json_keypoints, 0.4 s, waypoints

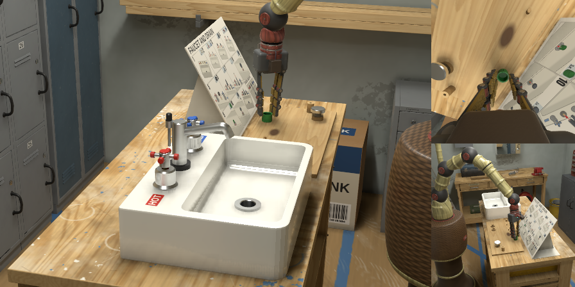R 647 -56 912, 4 -3 -100, 57 82 0, 29. Base. Camera -469 1630 1606, 57 -73 -37, -79 -62 2
{"arm": {"points": [642.0, -53.3, 1031.8, 632.7, -76.6, 911.9, 660.8, -36.1, 912.0]}, "base": [0.0, 0.0, 0.000]}

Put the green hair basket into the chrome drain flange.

{"arm": {"points": [626.5, -31.9, 1063.1, 618.2, -54.1, 943.2, 644.4, -15.8, 943.3]}, "base": [-0.1, 0.2, 0.000]}
